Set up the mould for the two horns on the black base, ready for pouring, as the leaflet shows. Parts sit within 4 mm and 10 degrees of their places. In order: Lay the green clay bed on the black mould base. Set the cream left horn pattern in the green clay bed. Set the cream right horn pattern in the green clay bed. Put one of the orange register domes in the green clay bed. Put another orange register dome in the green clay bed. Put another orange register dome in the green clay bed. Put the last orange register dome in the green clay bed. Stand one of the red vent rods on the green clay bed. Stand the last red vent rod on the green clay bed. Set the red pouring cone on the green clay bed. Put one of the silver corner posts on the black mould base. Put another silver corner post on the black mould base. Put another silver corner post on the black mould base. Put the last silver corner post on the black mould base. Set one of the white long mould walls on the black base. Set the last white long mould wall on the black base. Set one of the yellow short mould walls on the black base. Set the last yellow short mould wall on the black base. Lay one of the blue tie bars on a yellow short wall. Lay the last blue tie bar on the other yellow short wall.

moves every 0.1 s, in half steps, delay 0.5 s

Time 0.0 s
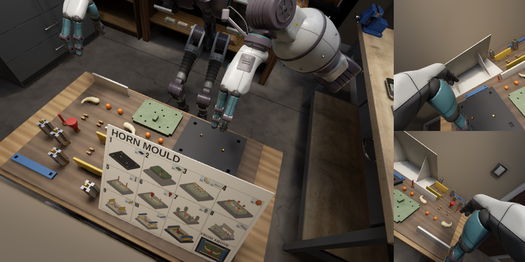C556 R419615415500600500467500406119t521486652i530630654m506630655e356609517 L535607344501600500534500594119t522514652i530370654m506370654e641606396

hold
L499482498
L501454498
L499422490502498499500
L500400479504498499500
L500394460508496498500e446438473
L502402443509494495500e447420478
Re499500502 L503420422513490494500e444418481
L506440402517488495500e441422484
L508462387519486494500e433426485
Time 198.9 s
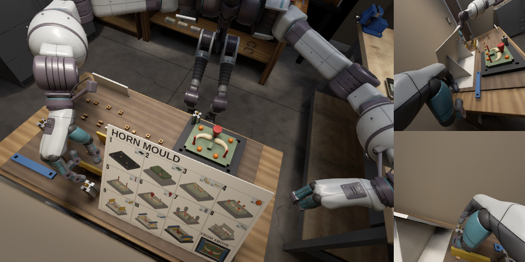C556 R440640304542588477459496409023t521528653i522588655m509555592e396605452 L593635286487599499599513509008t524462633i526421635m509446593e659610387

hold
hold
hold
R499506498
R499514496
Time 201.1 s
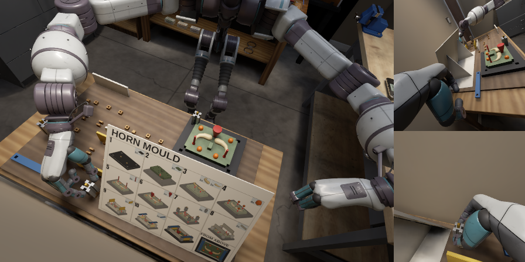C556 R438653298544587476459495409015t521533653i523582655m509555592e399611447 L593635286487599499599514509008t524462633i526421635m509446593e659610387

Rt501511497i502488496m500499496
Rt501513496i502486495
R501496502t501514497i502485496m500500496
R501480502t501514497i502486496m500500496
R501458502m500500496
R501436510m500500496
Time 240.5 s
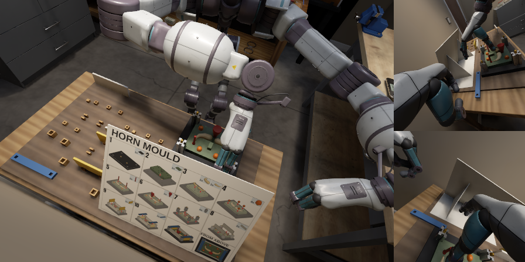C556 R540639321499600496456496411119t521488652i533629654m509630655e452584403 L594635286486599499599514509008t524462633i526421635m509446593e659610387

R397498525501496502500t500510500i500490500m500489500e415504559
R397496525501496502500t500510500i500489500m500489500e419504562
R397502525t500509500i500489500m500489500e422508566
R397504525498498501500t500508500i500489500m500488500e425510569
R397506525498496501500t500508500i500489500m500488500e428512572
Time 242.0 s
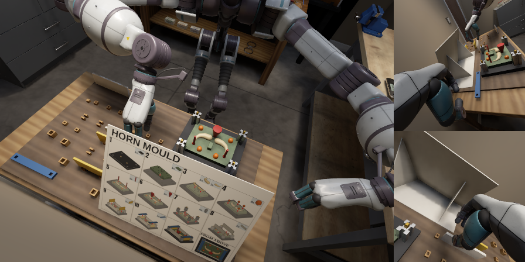C556 R471644339498600493462493408029t521532654i534581655m509582655e400590447 L593635286486599499599514509008t524462633i526421635m509446593e659610387

hold
hold
hold
R500518500
R500536500
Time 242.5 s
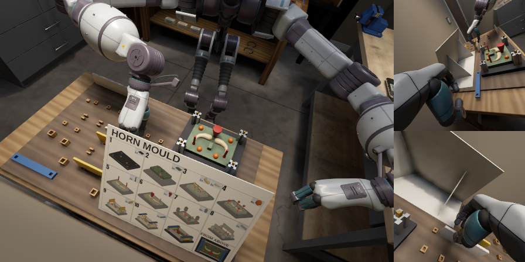C556 R467651340497600493463493407020t521538653i534577655m509578654e397594451 L594635286486599499599514509008t524462633i526421635m509446593e659610387

R501540502
R500528500
R500514500
Re500496500
hold
Rt500503500i500497500m500498500
Rt500506500i500494500m500494500
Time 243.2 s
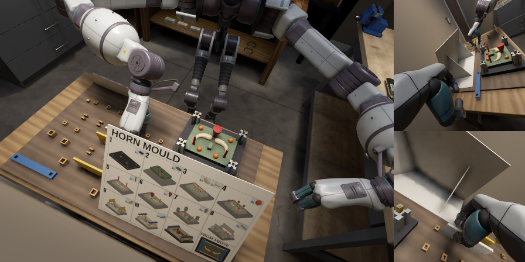C556 R467657340497600493463493408020t521538654i534578655m509579655e397598451 L593635286487599499599514509008t524462633i526421635m509446593e659610387

Rt500506500
Rt500506500i500494500m500494500
Rt500506500i500494500m500494500
Rt500506500i500494500m500494500
Rt500502499i500498499m500499499
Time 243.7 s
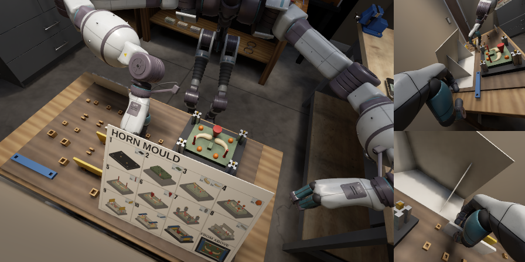C556 R467658340497600493463493408020t521538654i534578655m509578655e397597451 L593635286487599499599514509008t524462633i526421635m509446593e659610387

Rt501510496i499495497m500496497
Rt502519493i498492497m499493496
Rt502525491i497489496m499490495
R500496500t502523491
R500482500i498488495m499489495
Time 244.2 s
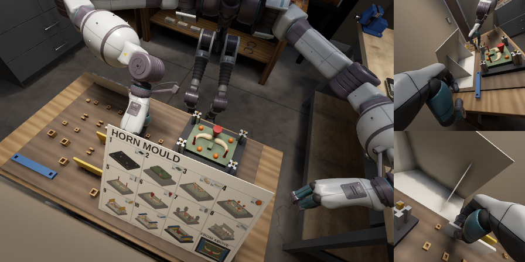C556 R467658340497600493463493408005t522545654i534570656m509570656e397597451 L593635286487599499599514509008t524462633i526421635m509446593e659610387

R500466500
R507442502t503522492
R518424505e505464496
R542412508e516454483
R564416512e526454467
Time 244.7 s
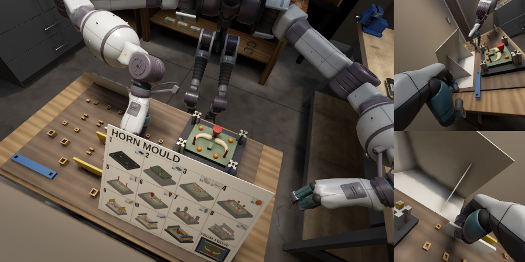C556 R467658340498600493463493408002t521547653i533569655m509570654e397597451 L593635286487599499599514509008t524462633i526421635m509446593e659610387

R587432518e537460455
R600448520e545464447
R607466522e551470441
R611476521e558472436
R611486523e566474434
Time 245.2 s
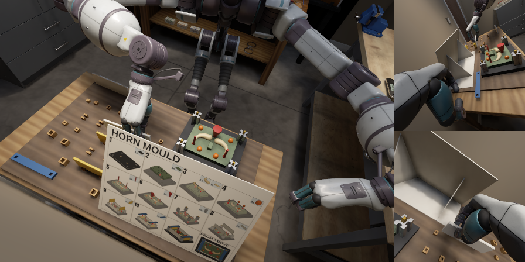C556 R473640342498600493463493408002t521546653i534568654m508570654e400588448 L593635286487599499599514509008t524462633i526421635m509446593e659610387

R613492522e570482433
R613498522e574484434
R613500522e579480436
R614500524e584478439
R612502525e586486440
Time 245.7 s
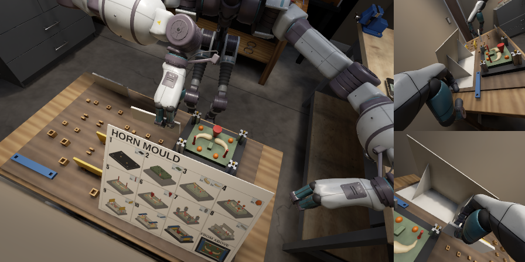C556 R499630346497600493463492408002t521546653i534568654m508570654e413581433 L593635286487599499599513509008t524462633i526421635m509446593e659610387

R611502523500502500500e591490441
R604506521e591490447
R587510518e577498458
R565514514e556502471
R536522508e530508482
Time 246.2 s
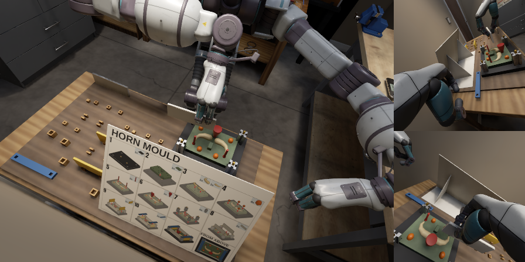C556 R525630351497600493462492408002t521546653i534568654m508570654e429577419 L593635286487599499599513509008t524462633i526421635m509446593e659610387

R514526504e510514491
R501520502e501508498
R500508500e500500500
hold
hold
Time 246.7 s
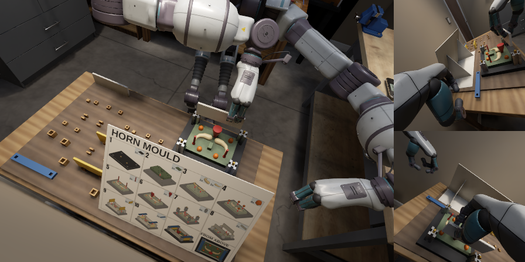C556 R550631356497600493461492408002t521546653i534568654m508570654e449575407 L594635286486599499599514509008t524462633i526421635m509446593e659610387

hold
hold
hold
R499500498502502501500
R499502498504508505500
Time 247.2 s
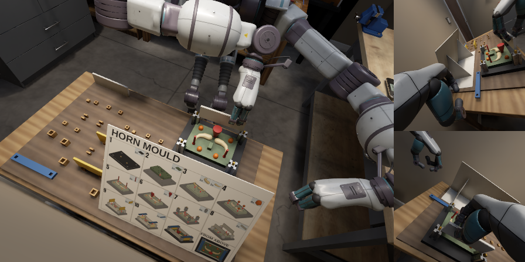C556 R551635356497600493462492408002t521546653i534568654m508570654e451577406 L593635286487599499599513509008t524462633i526421635m509446593e659610387

R501502498504510505500
R502500499501506504500
R500502500
R500506500
R500510500
R500512500
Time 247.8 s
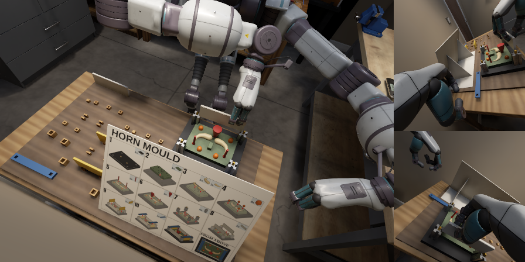C556 R551636356495600495459493409002t521546653i534568654m508570654e453577405 L593635286487599499599513509008t524462633i526421635m509446593e659610387

R500512500
R500512500
R500512500
R500512500
R500512500
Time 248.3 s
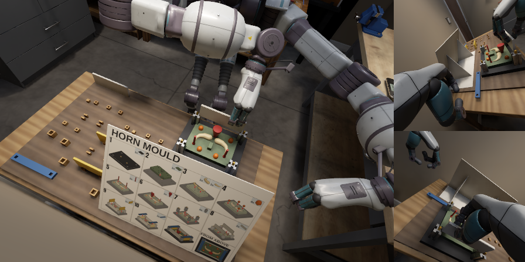C556 R551637356494600495457493410002t521546653i534568654m508570654e454578404 L593635286487599499599514509008t524462633i526421635m509446593e659610387

R500512500
R500512500
R500512500
R500512500
R500512500
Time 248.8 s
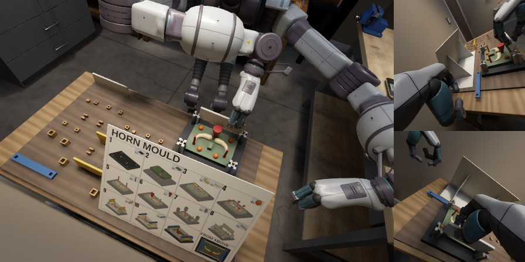C556 R551640356494600495457493410002t521546653i534568654m508570655e454580404 L593635286487599499599514509008t524462633i526421635m509446593e659610387

R500510500
R500510500t504523492
R500510500e502500499
R500512500
R500512500
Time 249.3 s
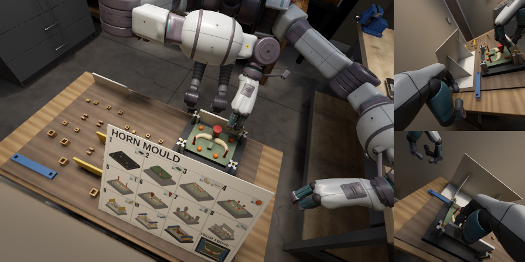C556 R551644356494600495457493410002t521546653i534568654m508570655e454582403 L593635286487599499599514509008t524462633i526421635m509446593e659610387

R500514500
R500512500
R500512500
R500512500
R500512500
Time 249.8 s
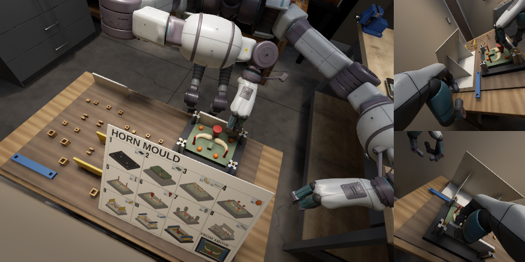C556 R551647356494600495457493410002t521547653i534569654m508570655e454583403 L593635286486599499599514509008t524462633i526421635m509446593e659610387

R500510500
R500510500
R500508500
hold
hold
